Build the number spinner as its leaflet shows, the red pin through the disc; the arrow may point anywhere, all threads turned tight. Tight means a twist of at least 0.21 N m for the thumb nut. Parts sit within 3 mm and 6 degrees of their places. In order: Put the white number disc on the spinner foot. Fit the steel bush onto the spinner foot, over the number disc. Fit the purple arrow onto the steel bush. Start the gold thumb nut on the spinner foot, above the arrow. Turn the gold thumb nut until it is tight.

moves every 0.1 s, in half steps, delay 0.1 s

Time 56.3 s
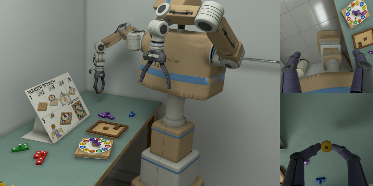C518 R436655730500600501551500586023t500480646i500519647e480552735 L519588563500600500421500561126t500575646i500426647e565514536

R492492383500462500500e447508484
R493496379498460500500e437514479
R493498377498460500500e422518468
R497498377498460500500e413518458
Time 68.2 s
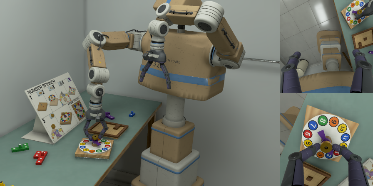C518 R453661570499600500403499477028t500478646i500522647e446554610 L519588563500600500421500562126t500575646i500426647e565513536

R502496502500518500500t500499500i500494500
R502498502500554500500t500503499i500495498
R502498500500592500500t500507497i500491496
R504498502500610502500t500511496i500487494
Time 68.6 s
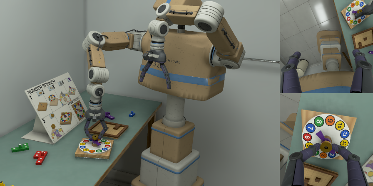C518 R453661570500600501400500504025t500479646i500520647e445555611 L519588563500600500421500562126t500575646i500426647e565513536

R504496502498614502500t500510497i500487495
R502496500498612502500
R502496500500614500500
R502496502500612500500
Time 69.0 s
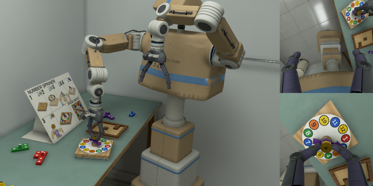C518 R453661570500600500428500570023t500480646i500519646e443560613 L519588563500600500421500561126t500575646i500426647e565513536

R502496502500612502500
R502496502500612502500
R502496500500614502500
R502498502500614500500
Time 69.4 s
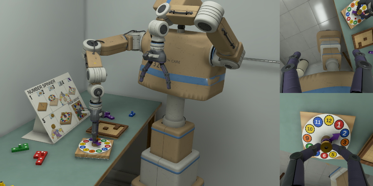C518 R453661570500600500512500599023t500480646i500519647e442565615 L519588563500600500421500561126t500575646i500426647e565513536

R502496502500612500500
R502496502500614502500e504512498
R502498502500612502500
R502496502500612502500e504502496
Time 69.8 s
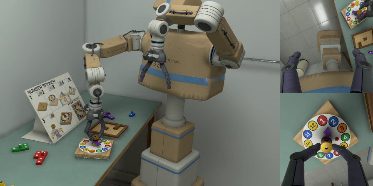C518 R453661570499600501580500560023t500480646i500520647e441569616 L519588563500600500421500561126t500575646i500426647e565513536

R502496502498616500500e500500498
R502496502498614500500e500496496
R502496502500614500500e502498498
R502496502500612500500e505502492
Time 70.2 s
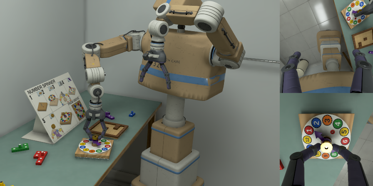C518 R453661570500600500598500482023t500480646i500520647e441569617 L519588563500600500421500562126t500575646i500426647e565513536

R502498502500616502500e504500496
R502496502500614502500
R502496502500614500500e502498498
R502498502498614500500
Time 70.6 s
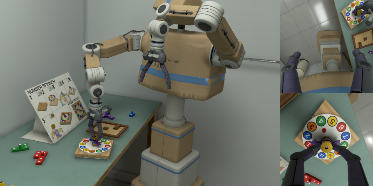C518 R453661570499600501553501415023t500480646i500520647e441570616 L519588563500600500421500562126t500575646i500426647e565513536

R502496502498614502500e502500494
R502496502500614500500e502500498
R502496500500614500500e504498494
R502498500500614500500
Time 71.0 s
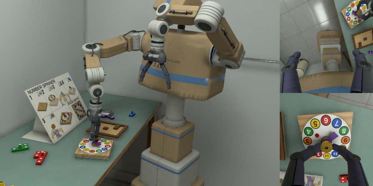C518 R453662570500600501474500403023t500480646i500520647e441570617 L519588563500600500421500562126t500575646i500426647e565513536

R502496500500608502500
R502496502498568502500
hold
R502496502500504500500
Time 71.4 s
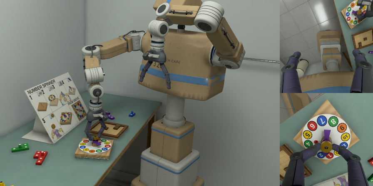C518 R453662570499600500423500436023t500480646i500519646e441572617 L519588563500600500421500562126t500575646i500426647e565513536

hold
hold
R502496502500490500500t500507498i500490497
R502496500500474500500t500502499i500497499
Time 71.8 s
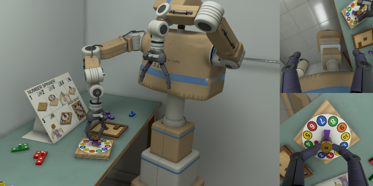C518 R453662570500600501424500435023t500480646i500519646e441572617 L519588563500600500421500561126t500575646i500426647e565513536

R502496500500442500500t500499500i500501500e502482494
R504496500500408500500t500497500i500503500
R504496502500390500500t500495500i500505500
R502496502500390500500t500494500i500506500
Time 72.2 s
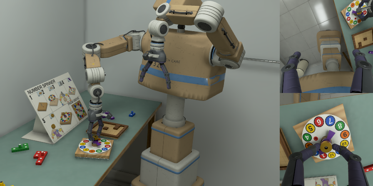C518 R453661570499600500463500407028t500477646i500522647e441569616 L519588563500600500421500561126t500575646i500426647e565513536

R502496502500388500500t500496500i500505500
R502496502500386500500i500502500e505476488
R502496500502386500500
R502496500502390500500t500501500
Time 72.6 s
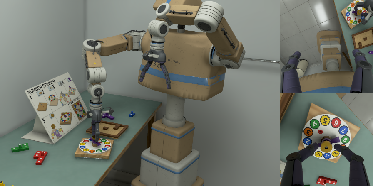C518 R452661570499600500542500409038t500472646i500527647e442565615 L519588563500600500421500562126t500575646i500426647e565513536

R504496502500388498500
R502496502500388498500e507478488
R502496502500388500500
R502496502500390500500
